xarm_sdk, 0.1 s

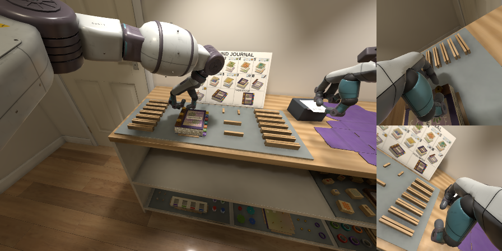R 741 -352 172, 0 0 -100, 100 0 0, 16, tips 24 33 133, 26 84 136, 9 54 93. L 837 146 62, 1 -5 -100, 15 -99 5, 13, tips 24 -35 133, 26 -81 135, 9 -54 93. Base. Camera 266 16 413, 78 15 -61, 18 -98 0
right.set_servo_cartesian([741.3, -352.1, 172.0, 180.0, 0.2, 89.7])
right.set_gripper_position(114)
right.move_thumb(24.1, 32.9, 133.4)
right.move_index(25.7, 84.0, 135.7)
right.move_middle(8.7, 54.4, 92.8)
left.set_servo_cartesian([836.6, 145.6, 61.7, 177.2, -0.1, 8.5])
left.set_gripper_position(90)
left.move_thumb(24.0, -34.8, 133.0)
left.move_index(25.9, -81.4, 135.0)
left.move_middle(8.6, -54.3, 92.8)
base.move(0.0, 0.0, 0.0)

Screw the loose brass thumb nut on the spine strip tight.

right.set_servo_cartesian([741.4, -351.9, 171.8, 180.0, 0.2, 89.7])
right.move_thumb(24.1, 32.9, 133.5)
right.move_index(25.7, 84.0, 135.6)
right.move_middle(8.7, 54.5, 92.9)
left.set_servo_cartesian([835.6, 145.4, 59.5, 177.2, -0.1, 8.5])
left.set_gripper_position(42)
left.move_thumb(24.0, -39.8, 133.0)
left.move_index(25.9, -76.4, 135.0)
left.move_middle(8.6, -54.3, 92.9)
base.move(0.2, -0.1, 0.0)
